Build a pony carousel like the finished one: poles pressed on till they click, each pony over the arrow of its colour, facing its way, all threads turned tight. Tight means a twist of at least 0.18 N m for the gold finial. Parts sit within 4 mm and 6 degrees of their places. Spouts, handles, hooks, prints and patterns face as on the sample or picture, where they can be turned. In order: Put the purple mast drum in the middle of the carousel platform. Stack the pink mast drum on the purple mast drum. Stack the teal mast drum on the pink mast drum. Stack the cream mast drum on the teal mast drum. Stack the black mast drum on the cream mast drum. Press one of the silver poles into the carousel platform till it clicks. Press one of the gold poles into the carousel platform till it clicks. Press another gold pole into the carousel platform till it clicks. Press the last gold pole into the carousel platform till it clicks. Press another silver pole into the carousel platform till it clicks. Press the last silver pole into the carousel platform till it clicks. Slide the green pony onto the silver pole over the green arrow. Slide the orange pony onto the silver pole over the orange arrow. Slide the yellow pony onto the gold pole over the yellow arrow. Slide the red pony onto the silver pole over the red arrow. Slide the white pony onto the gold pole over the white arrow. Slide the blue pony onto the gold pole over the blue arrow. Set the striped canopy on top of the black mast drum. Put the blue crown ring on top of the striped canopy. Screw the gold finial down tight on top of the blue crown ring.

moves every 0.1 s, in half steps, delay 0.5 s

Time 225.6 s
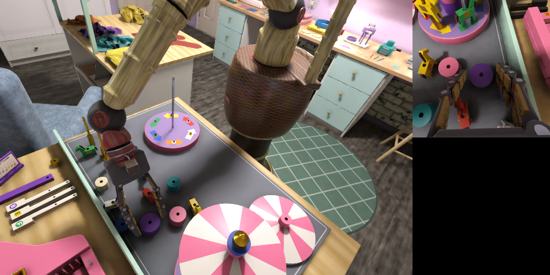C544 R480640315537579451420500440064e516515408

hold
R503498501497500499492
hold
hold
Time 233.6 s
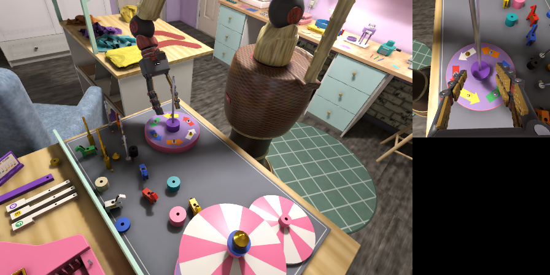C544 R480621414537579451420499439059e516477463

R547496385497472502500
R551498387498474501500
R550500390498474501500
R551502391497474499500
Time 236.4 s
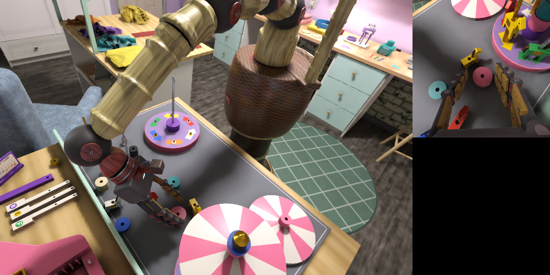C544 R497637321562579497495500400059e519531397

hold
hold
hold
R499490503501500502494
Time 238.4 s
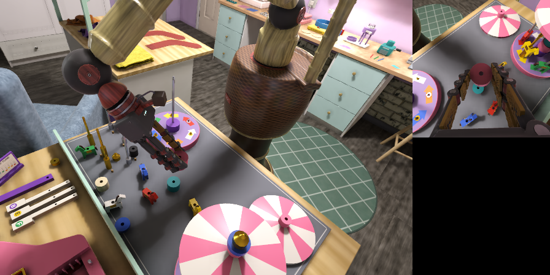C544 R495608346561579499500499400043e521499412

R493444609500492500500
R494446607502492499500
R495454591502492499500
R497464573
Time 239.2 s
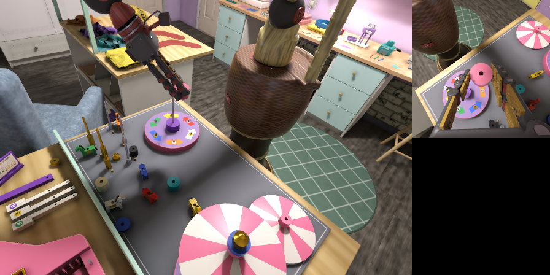C544 R492585392561579505509499400043e528471439

R502496510
hold
hold
hold
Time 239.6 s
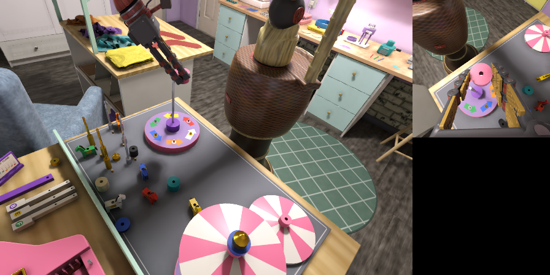C544 R491580402561579507511500401043e530466445

R485500513
R470500523
R470504523
R478510518
R490516510
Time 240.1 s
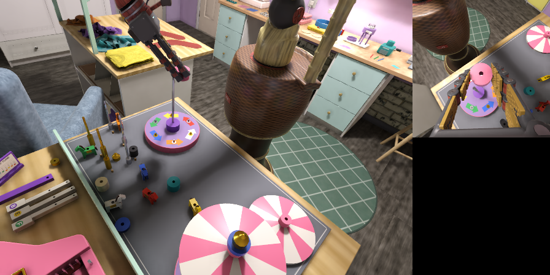C544 R491579404561579507512500401043e531465446

R501522504
R504516502
hold
hold
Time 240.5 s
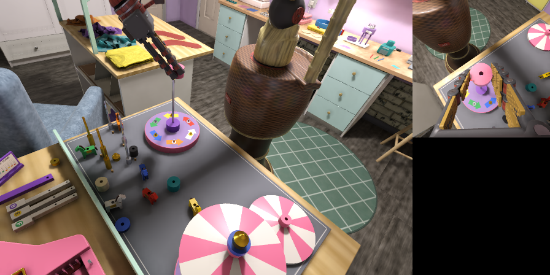C544 R486579407561579507512500401043e528467447

hold
R502522503
R504546502
R504574502
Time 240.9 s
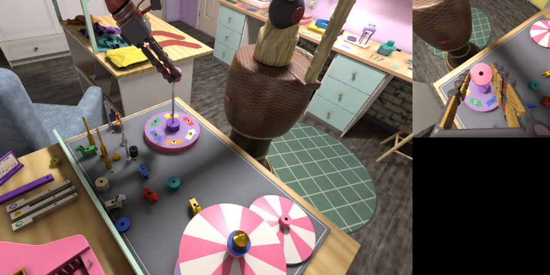C544 R485583407561579507512500401043e526469447

R505602504
R502590503
R506584505
R505582504498500501500
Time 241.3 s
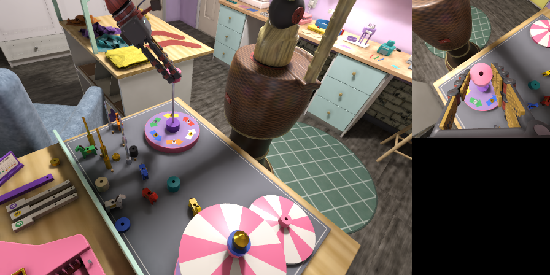C544 R484583408561579507512500401043e525469447

R505582504
R505582504
R504574502
R504556502
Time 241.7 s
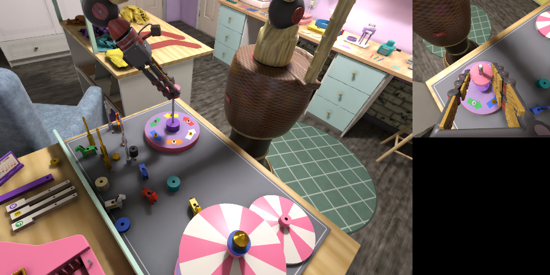C544 R484599407561579508512500401043e519478443

R502538503
R502526503
R504518502
hold
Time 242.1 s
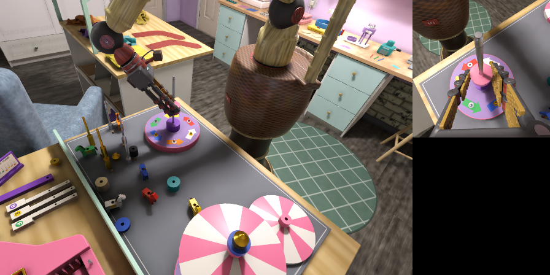C544 R485619407561579507512500401043e513488440

hold
hold
R502500503500500500516
hold
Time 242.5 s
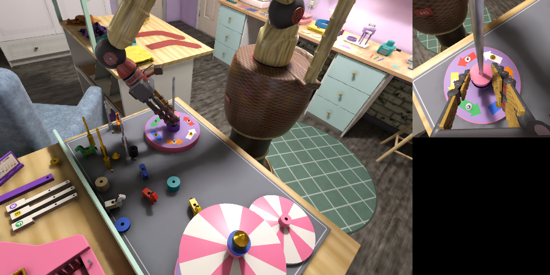C544 R484628407561579507512500401043e509493438

hold
hold
hold
hold
hold
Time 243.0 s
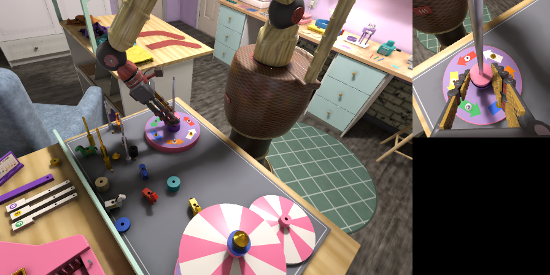C544 R485629408561579507512500401043e509494438

hold
R500496500
R487480499
R469462497498500501494
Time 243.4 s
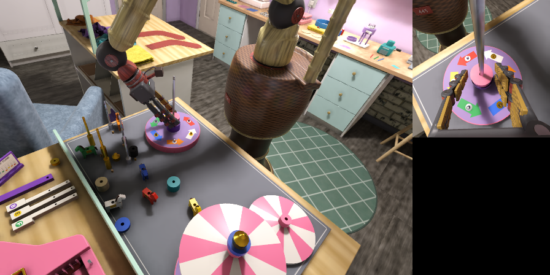C544 R485629408561579507512500401058e509494438

R442458494499498506500
R429466481500496507500
R456490443499492513500
R495514406498490518500
R531522386496490519500
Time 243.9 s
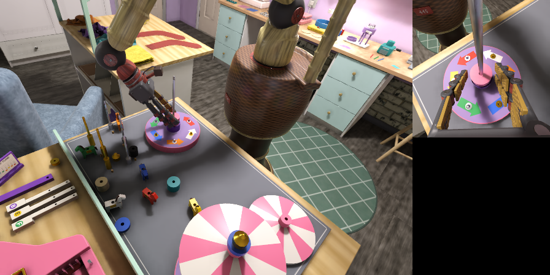C544 R484628407561579507512500401059e509494438

R546520388495492518500
R551520391495492518500
R550518393495492518500
R549518395494492516500
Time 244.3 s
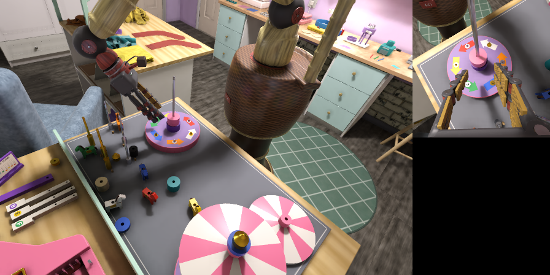C544 R471621401557582508515500401053e508495436

R547520399493494515500
R542518413495494513500
R536514429495496511500
R526512450496498508500
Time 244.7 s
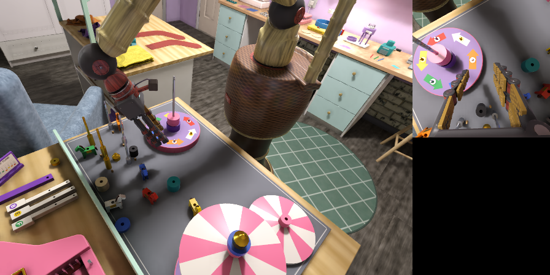C544 R479626377545589511522501402053e516495423

R517508469496498505500
R512508482
R508506490
R505504497498500501500
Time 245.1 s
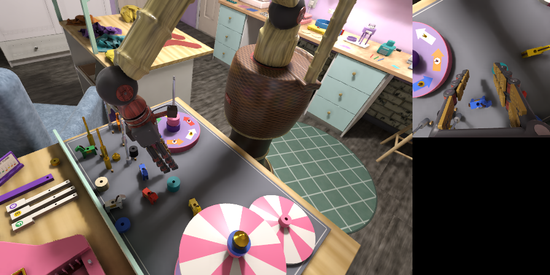C544 R487629357535593510527501404053e525497412

hold
hold
R504518502
R504538502
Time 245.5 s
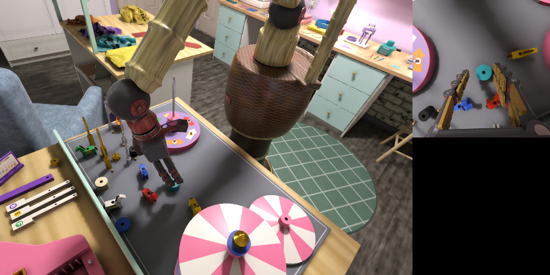C544 R492632347530595509529500404053e529499407

R504544502
R502534499500500500480
R503522501
R505514504
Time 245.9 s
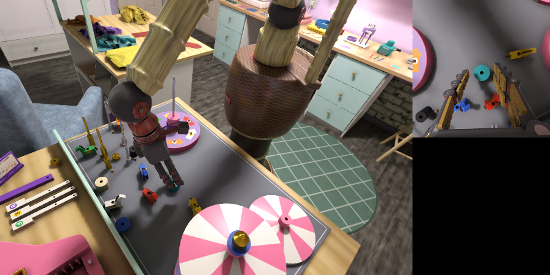C544 R492632346529595509529500404053e529500407

R504506502
hold
hold
hold
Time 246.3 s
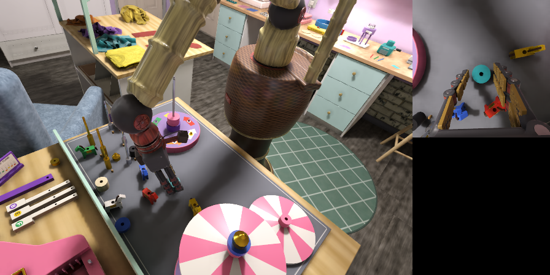C544 R492639346530595509529500404053e527505405

hold
hold
R501474504500500500493
R499446513500500500504
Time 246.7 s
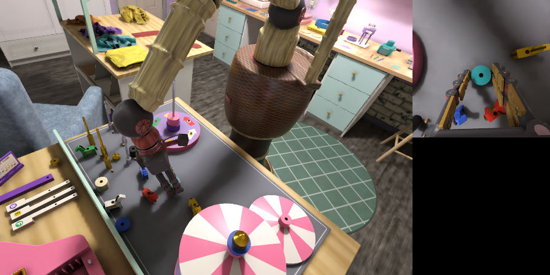C544 R492642346530595509529500404044e527506404

R496416529
R497404551500500500500
R491398567
R489404578
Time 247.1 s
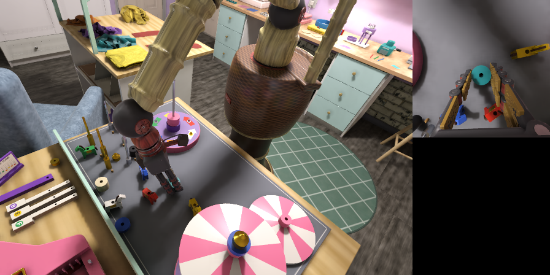C544 R492642346530595509529500404038e527506404

R488410584
R487414587
R487414590
R487414590
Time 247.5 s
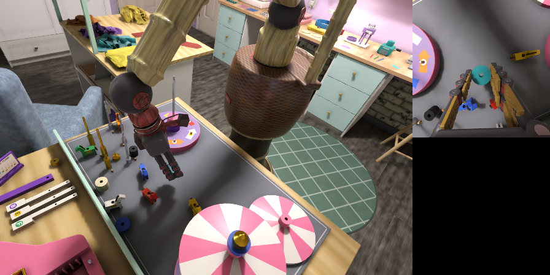C544 R491627352529595508529500404038e530493411

R488414588
R488418584
R488428574
R492442562
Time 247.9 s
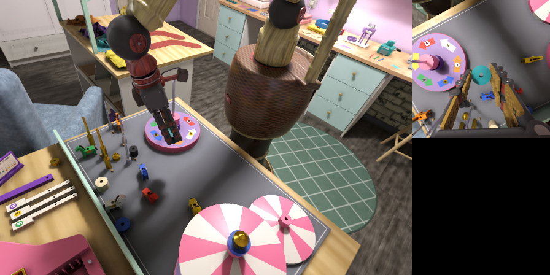C544 R489607369529595508529499404038e533477426

R495458545
R497472531
R499482520
R500488514
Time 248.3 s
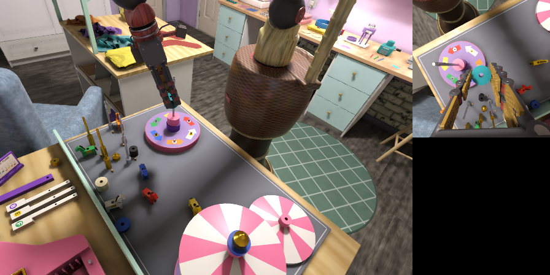C544 R486589387529595508529499404038e539464440

hold
hold
hold
R507500524
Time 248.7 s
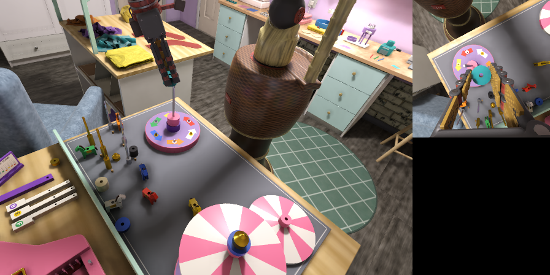C544 R484580397529595509529500404038e542459447

R514500544
R514502549
R513506537
R508516519
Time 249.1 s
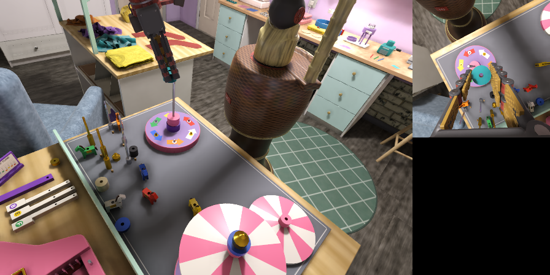C544 R484578399530595509529500404038e543458448

R503522505
R501516502
R501506502
hold
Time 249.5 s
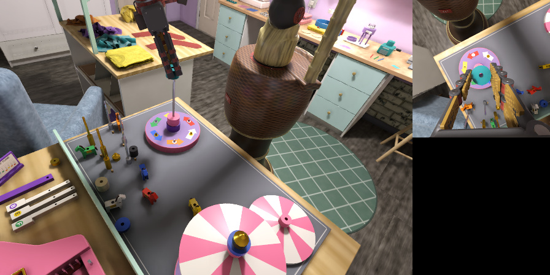C544 R485579405529595509529500404038e545456452

hold
hold
R501524502
R503552501
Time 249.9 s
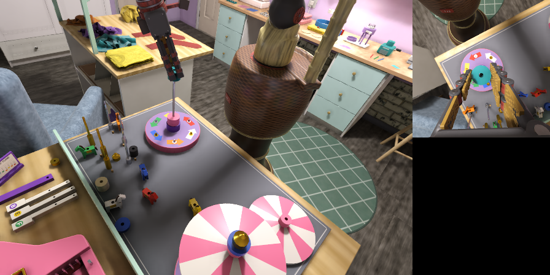C544 R486582408530595509529500404038e544457452

R504574502
R502582503
R502586503
R504586502
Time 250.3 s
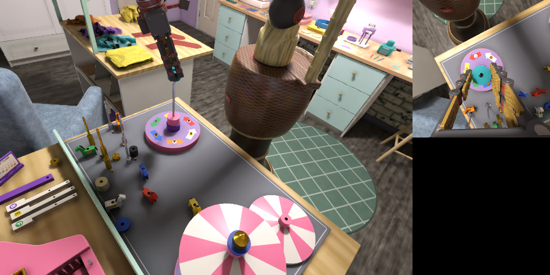C544 R486582408529595509529500404038e544457452

R504582502
R504574502
R502558503
R502542503
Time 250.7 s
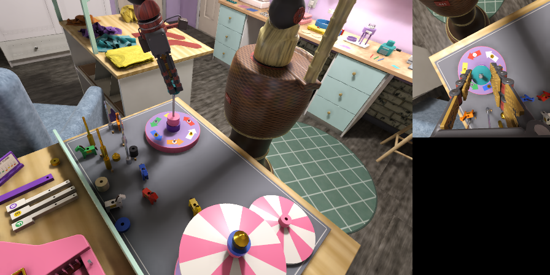C544 R486597408530595510529500404038e538462448

R502526503
R504516502
R503506501
hold
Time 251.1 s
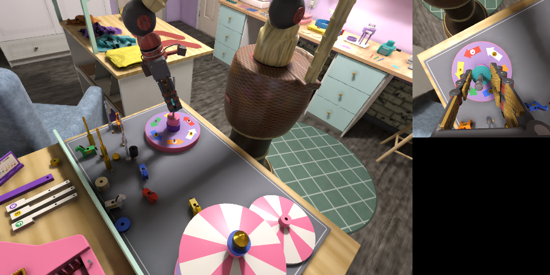C544 R486612407530595509529500404038e531471443

R502500503
hold
R502500503500500500515
hold
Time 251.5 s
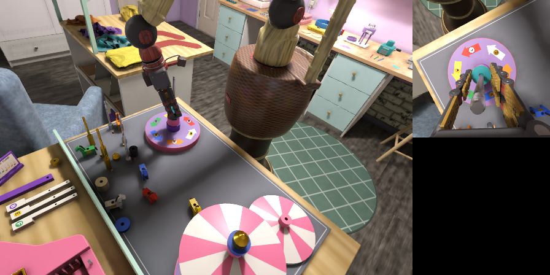C544 R486621408530595509529500404038e528474441

hold
hold
hold
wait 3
R500496500
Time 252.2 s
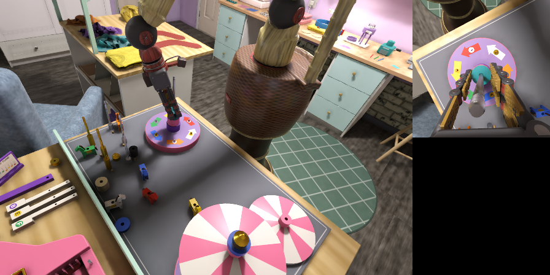C544 R486622408530595509529500404038e528474441

R494474499
R489446498498500501494
R489410498
R490388500
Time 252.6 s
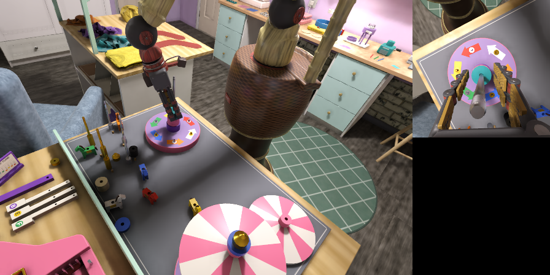C544 R486622408530595509529500404054e528475441

R492374498
R495372496
R486378480500494500500
R474390459499490503500
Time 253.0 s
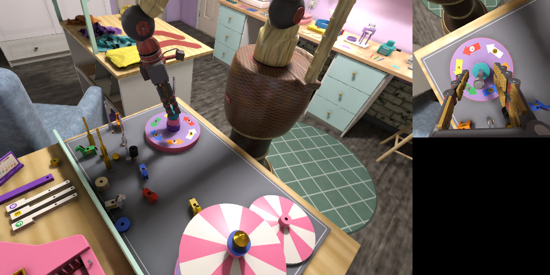C544 R484616407529595509529500404054e530472443

R455418432498484508500
R440448410496478512500
R434476398494476512500
R434494395494474512500
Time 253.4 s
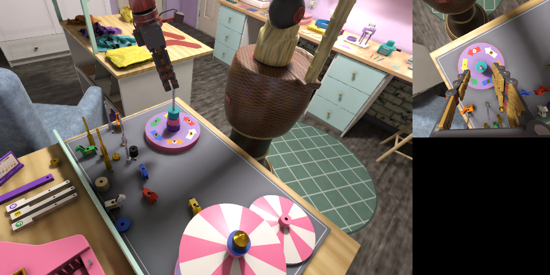C544 R482587406528596508529499404047e540461449

R433502396493474515500
R434502395490474514500
R435504396490474514500
R438514400489476512500
